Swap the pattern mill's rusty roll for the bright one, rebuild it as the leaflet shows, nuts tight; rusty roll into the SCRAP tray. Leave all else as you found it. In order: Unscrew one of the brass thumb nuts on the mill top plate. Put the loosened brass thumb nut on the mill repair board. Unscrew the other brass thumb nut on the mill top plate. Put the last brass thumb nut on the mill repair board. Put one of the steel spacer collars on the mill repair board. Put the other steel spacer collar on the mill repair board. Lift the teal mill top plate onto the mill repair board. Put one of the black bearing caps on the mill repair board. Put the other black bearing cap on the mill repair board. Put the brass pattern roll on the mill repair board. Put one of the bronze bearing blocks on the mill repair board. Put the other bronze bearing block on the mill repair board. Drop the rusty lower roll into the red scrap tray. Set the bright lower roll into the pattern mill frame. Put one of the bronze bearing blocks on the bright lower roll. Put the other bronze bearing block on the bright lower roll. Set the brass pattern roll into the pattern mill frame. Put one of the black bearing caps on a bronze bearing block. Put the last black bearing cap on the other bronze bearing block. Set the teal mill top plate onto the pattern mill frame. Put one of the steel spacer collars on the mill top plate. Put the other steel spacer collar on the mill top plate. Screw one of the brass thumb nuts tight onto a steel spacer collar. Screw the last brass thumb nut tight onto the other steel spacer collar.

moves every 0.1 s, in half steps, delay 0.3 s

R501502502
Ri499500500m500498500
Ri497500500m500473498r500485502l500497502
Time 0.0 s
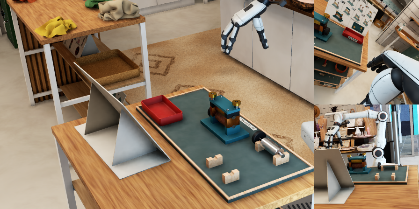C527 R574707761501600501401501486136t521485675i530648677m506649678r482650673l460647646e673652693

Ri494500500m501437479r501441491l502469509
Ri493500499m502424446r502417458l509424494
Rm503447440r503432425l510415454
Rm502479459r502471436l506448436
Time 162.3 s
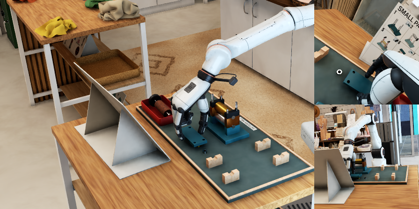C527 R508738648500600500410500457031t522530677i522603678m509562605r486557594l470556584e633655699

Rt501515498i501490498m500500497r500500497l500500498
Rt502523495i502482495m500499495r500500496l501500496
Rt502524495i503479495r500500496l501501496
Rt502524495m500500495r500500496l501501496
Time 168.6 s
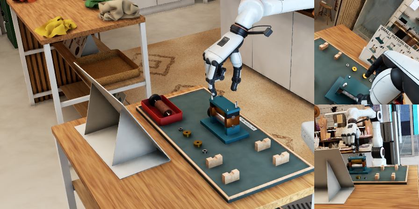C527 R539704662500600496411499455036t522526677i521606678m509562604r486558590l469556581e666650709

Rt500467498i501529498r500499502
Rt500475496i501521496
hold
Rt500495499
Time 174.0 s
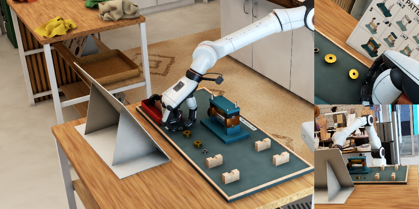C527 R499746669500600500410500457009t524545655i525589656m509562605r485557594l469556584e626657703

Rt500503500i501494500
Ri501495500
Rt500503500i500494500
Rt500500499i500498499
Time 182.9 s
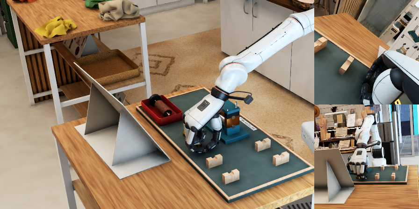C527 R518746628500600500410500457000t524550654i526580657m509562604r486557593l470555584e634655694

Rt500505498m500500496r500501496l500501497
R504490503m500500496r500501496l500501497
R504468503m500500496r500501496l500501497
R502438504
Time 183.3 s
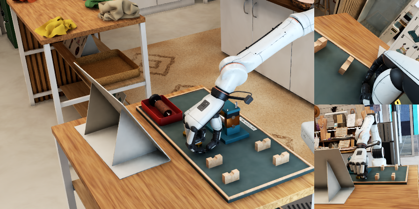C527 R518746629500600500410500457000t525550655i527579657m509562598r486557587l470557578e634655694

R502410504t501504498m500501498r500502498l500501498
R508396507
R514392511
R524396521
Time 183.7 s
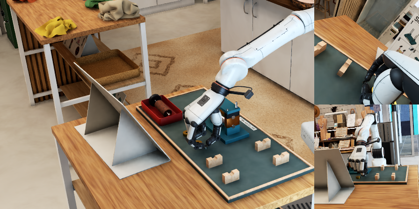C527 R518739629500600500410500457000t524550655i526580657m509562593r486558583l469558575e636654695

R539406532
R556432547
R575468562
R584492571
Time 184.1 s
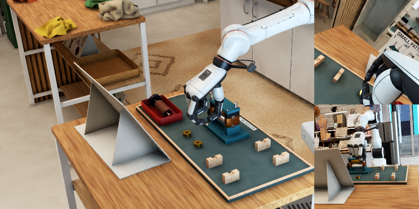C527 R521716631499600500410499457000t525550655i526580657m509563592r486560582l469559574e641652698

R587500572
R576510564
R556524547
R534526530503498496500
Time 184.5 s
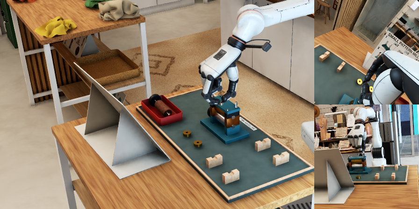C527 R535706643499600499410499457000t525550655i526580657m509563592r486560582l469559574e658650706

R514516513
hold
Rt501503498i500498498l501499501
Rm500500502r499500502l501499502
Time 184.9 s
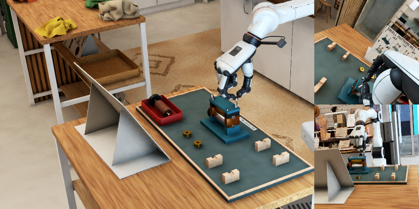C527 R548710653499600499410499457000t525550655i526580657m509563592r486560582l469559574e672650712

Rm500499503l501499503
R501506502t500502499m500499503r500499503
R500510500i500497499m500500502
R501512502
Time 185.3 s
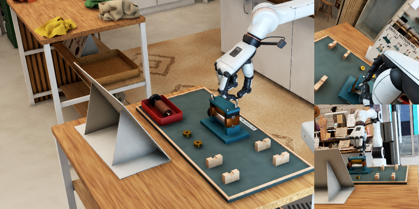C527 R548710654500600500410500456000t525550654i526580657m509563592r486559582l469558575e671650712

R501510502
R502510504
R502510504
hold
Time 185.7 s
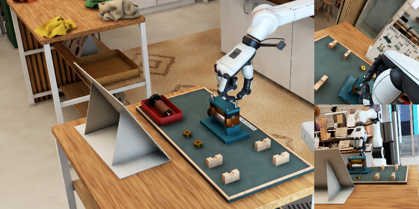C527 R548712653500600500410500456000t525550654i526580657m509562595r486559585l470558577e671650712

hold
hold
R503516501
R503530501
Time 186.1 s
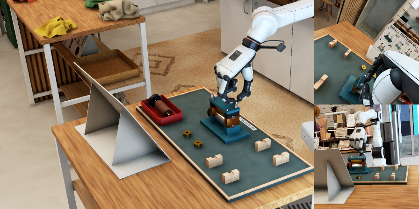C527 R547713653500600500410500456000t525550654i526580657m509562595r486559585l470558577e671650712

R504524503
R504508503
hold
hold
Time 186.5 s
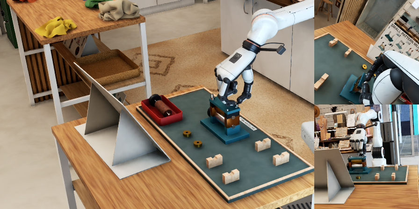C527 R548717653500600500410500456000t525550654i526580657m509562595r486559585l470558577e671650712

Rt500501500i500499500
R503500501t501500500i500499500
Rt500499500i500501500
R501496502t500498500i500502500
R499474503t500497500i500503500
R491452500t500498500i500504500m500500503r500500503l500499502
R461454486t500493500i499508499m500498505r500498504l500500504
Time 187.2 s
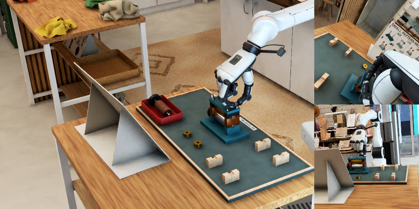C527 R548717653500600500410500456000t525550654i526580657m509562595r486559585l470558577e671650712

R427472472t499488500i498512499m500498506r500499506l500500504
R408490466t499490500i498511499m500499505r500499504l500500502
R406502466t499495500i499506500m500501504r500500503l500500502
R411516467m500501503r500500502l500500502
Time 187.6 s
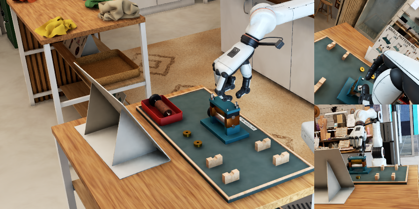C527 R544709652500600500410500457006t525546654i526586657m509562599r486558588l469557579e667650711

R419532470
R439560478l501499501
R460586487r500500501l501499501
R478600493
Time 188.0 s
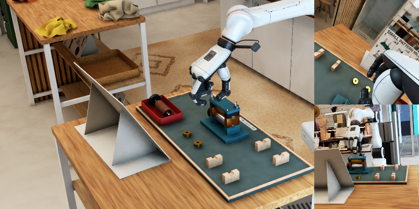C527 R524709644501600501410502456021t524537654i524596656m509561604r486557593l469557582e646651702

R487598498l500499501
R496584500
R501564502
R504536503
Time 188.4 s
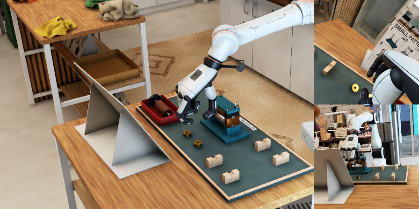C527 R514725640502600501410502456021t524537654i524596656m509561605r486557594l470556584e636654698

hold
Rl501500500
hold
R501504502
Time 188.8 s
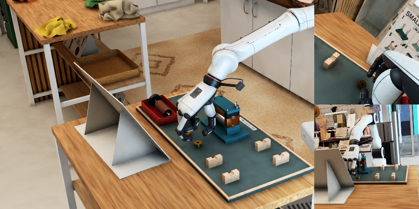C527 R513739639501600500410501456021t524537654i524596656m509561605r486557594l469555584e634654697

R499520503
R499536503
R501534502
R501522502
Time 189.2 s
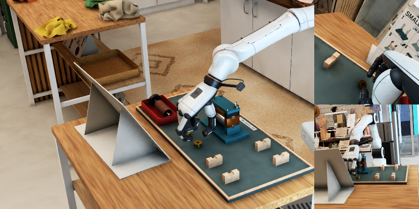C527 R513739639500600500410500456021t524537654i524596656m509561605r486557594l470555584e634654697

R501510502
hold
hold
Rt500503500i500497500
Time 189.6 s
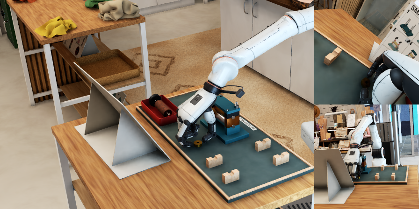C527 R513745639500600500410500456021t524537654i524596656m509561605r486557594l470555584e633655696

Rt501505500i501495500
hold
Ri501495500
Rt500502500i500495500
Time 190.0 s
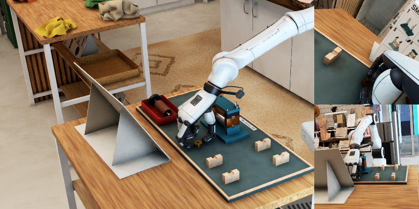C527 R513746639500600500410500456019t524538654i524595656m509561605r486557594l470555584e633655696

Ri500495500
Rt500503500i499500500
Rt500500499i500498499r500500499
Rt500502499i501496498m500500497r500501496l500501497
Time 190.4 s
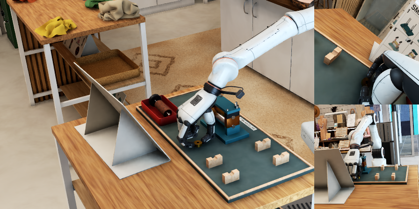C527 R512746639500600500410500456012t524542654i525589657m509561605r486557594l470555584e633655696

Rt500504498i501494497m500499495r500500496l501500496
Rr500500496l501501496
Rt501506498i501494498m500500495r500500496l501501496
Rm500500495r500500496
Rm500500496r499501496l500501497
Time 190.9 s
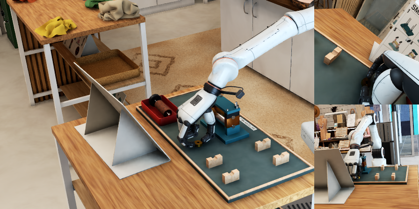C527 R513746639500600500410500456011t524542654i525587656m509561601r486557590l470556581e633655696

Rm500500496r499501496l500501497
R501496502m500500496r500501496l500501497
R501478502
R504454503m500501497r500501497l500501497
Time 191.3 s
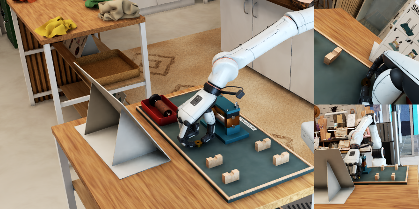C527 R513746639500600500410500456010t525543654i525587656m509561596r486558585l470557577e633655696

R504424503
R506404503m500502498r499502498
R512392505
R520394508
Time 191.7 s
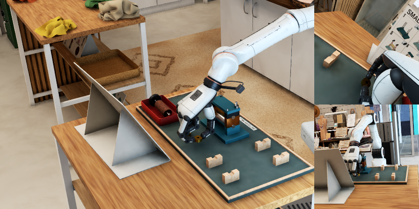C527 R513739639500600500410500456010t525543654i525587656m509562591r486558581l469559573e634654697

R535400516m500501499r500502499
R552414522
R577446532
R596480538
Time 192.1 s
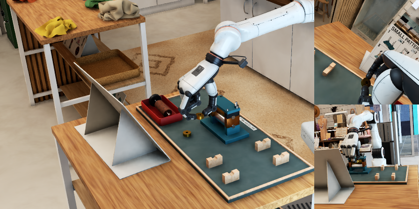C527 R515716640499600500410499457011t525543654i525587656m509563590r486560580l469559572e639653699

R603498541
R599506539
R579518531
R554528522
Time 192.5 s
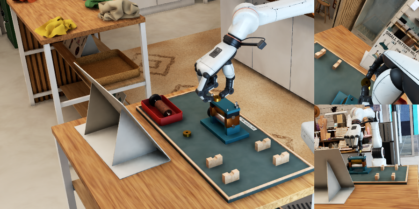C527 R533706647499600500410499457012t525543654i525587656m509564589r486561579l469559572e654650705

R526522511
R509510504
hold
hold
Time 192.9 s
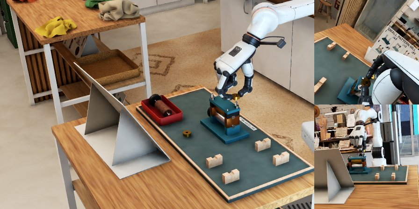C527 R547710653499600500410499457012t525543654i525587656m509564589r486561579l469559572e671650712

hold
R502504504
R500508504
R500510504
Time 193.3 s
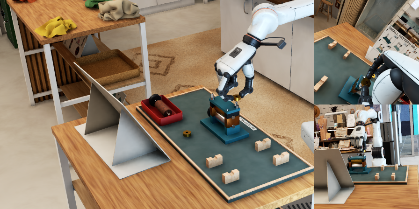C527 R548711653500600500410500456012t525543654i525587656m509564589r486561579l469559572e671650712

R502510504
R503510501
R501510502501500502500
R501512502
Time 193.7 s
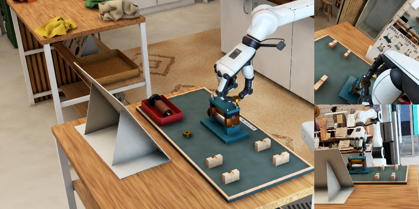C527 R547712653500600500410500456012t525543654i525587656m509564589r486561579l469559572e671650712

R502510504
R502506504
R502502504
hold
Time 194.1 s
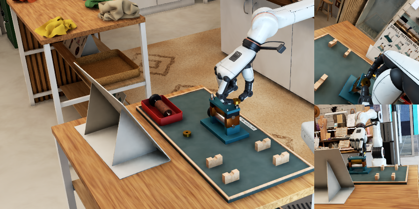C527 R547714653500600501410500456012t525543654i525587656m509564589r486561579l469559572e671650712

hold
Rt500503499i500497499
R502500504t500499500i500499500
Ri500501500
R504500500t500498500i500502500
R512504485t500498500i500502500
R524506472497500499500t500497500i500502500
R533504485t499495500i499507499m500498506r500497504l501498504
R534500509t499497501i499506500m500499508r500496505l500498505
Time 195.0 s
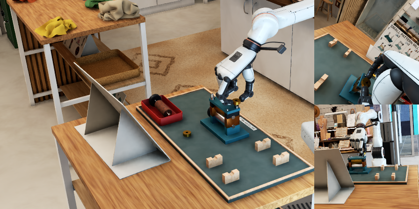C527 R548714653500600501410500456015t525541654i525589657m509564589r486561579l469559572e671650712

R510500528m500500508r500498508l501497505
R484502538m500500509r500499505l501499506
R477502550m500499507l500500505
R482502552m499499506r500500503l500501504
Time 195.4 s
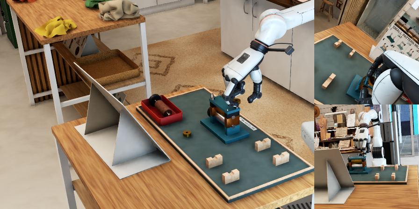C527 R554715651499600500410499456022t524537654i524597657m509563596r486558584l469557576e675651715

R464502518i500494498r500500503l500500503
R443502482r500500503
R469504466i500499500r500500503
R511502465i500501500r500500503l501499501
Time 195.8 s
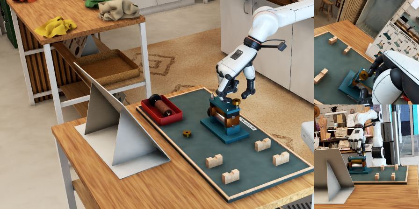C527 R549715659500600499410500456022t524536655i524597657m509562605r486557590l469557582e675651713

R526498459
R523500457
R540502482t505506498
R558502520t503506498
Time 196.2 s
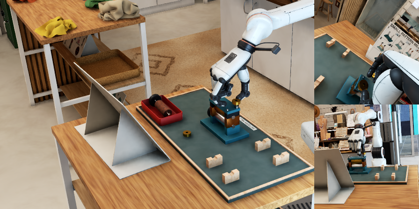C527 R545715652501600500410500456025t520533656i524596656m508562605r486557593l470556584e668650711

R532500540t501502499
R493500542t499500500
R478502550t499499501i500497500
R483502549i500494499
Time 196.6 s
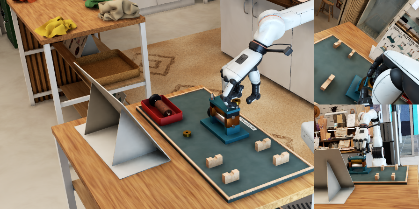C527 R553715651499600500410499456021t525538654i524598656m508562605r486557594l470555585e674651714

R464500518i500493499
R444502484
R469504466i500499500
R510502463i500501500
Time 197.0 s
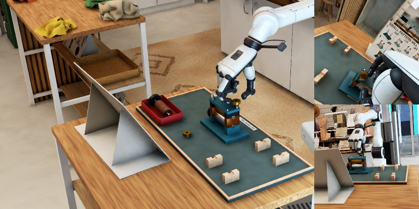C527 R549715659500600499410500456021t524537655i524597657m508562605r486557594l470555585e675651713

R525498458
R523500457t504504499
R539502484t505507498
R558502520t503506498
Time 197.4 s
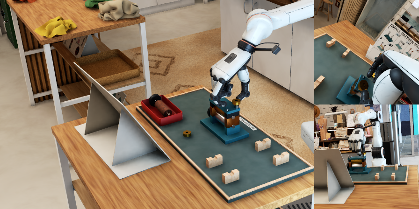C527 R545715652501600500410501456025t520532656i524596657m508562605r486557594l470555585e667650711

R535500541t501501500
R493500542t499499501
R478502550
R483502549t499499500i500494498
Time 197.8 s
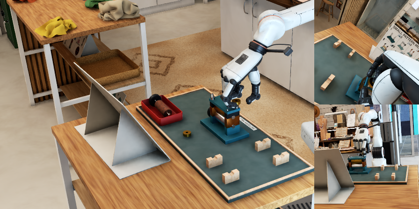C527 R553715651499600500410499456020t525538654i524597657m508562605r486557594l470555585e674651714

R464502518i500494498
R444502484i500496499
R469504466i500499500
R510502463i500501501
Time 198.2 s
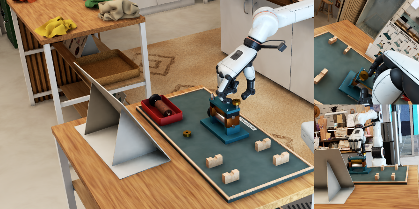C527 R549715659500600499410500456021t524537655i524597656m508562605r486557594l470555585e675651713

R525498458
R519500459t504504500
R512500494t505506499
R514502536t503507498
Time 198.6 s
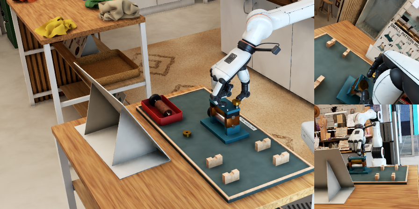C527 R545716652501600500410501456025t520533655i524596657m508562605r486557594l470555585e667650711

R512500536
R507500517t500502499
Rt499499500
Rt498498501
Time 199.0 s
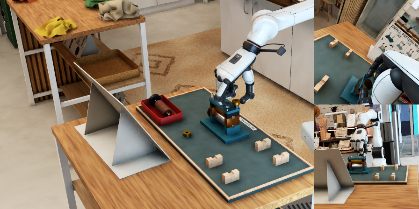C527 R548716653500600500410500456020t526538654i524596657m508562605r486557594l470555585e670650712

R504500498
R511500483
R519502472
R529502487
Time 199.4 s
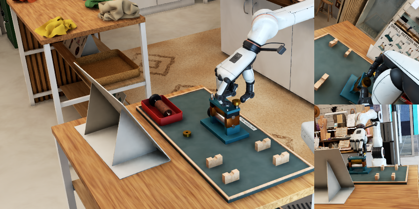C527 R548716653500600500410500456020t524538654i524596657m508562605r486557594l470555585e671650712

R532500510500500500500
R510498528
R484502538
R477502548i499497499
